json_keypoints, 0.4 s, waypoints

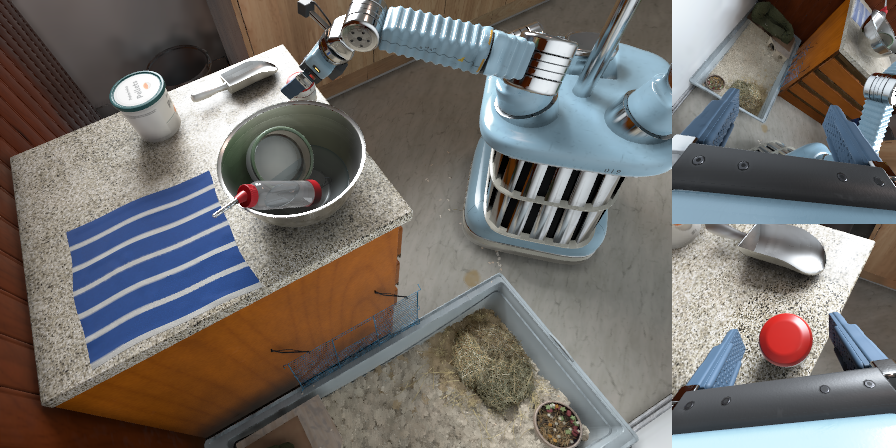R 369 -662 801, -11 -70 -70, -99 15 0, 94. L 357 276 957, 57 -61 -56, -47 -79 39, 94. Camera 1038 -316 1402, -47 -23 -85, -29 95 -10
{"right": {"points": [381.9, -577.8, 885.2, 425.0, -670.9, 800.8, 312.4, -653.4, 800.9]}, "left": {"points": [288.6, 349.3, 1023.8, 329.9, 231.2, 979.2, 383.3, 321.6, 934.8]}}

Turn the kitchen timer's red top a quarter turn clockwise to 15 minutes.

{"right": {"points": [376.7, -525.1, 944.9, 434.6, -615.5, 866.7, 320.6, -616.4, 866.4]}, "left": {"points": [288.5, 349.7, 1023.0, 329.8, 231.5, 978.5, 383.2, 321.9, 934.1]}}
